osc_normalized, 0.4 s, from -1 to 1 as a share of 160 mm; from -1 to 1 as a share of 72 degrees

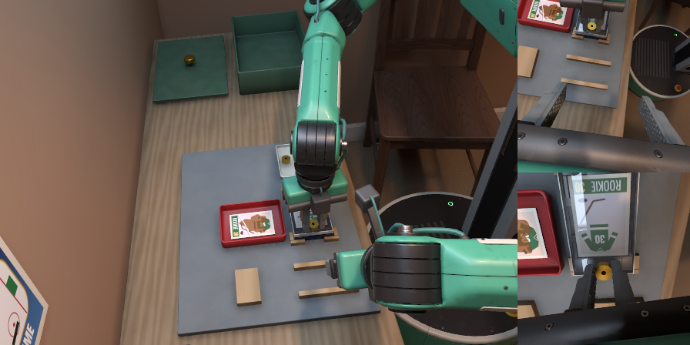R 524 236 851, 0 0 -100, -100 -7 0, 20. L 494 425 976, -3 -61 -79, -100 6 -1, 90. Camera 680 830 1603, -7 -71 -70, -99 15 -6

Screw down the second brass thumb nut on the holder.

[0.000, 0.000, 0.000, 0.001, 0.000, -0.007, 0.37, 0.000, 0.000, 0.000, 0.000, 0.000, 0.000, -0.63]
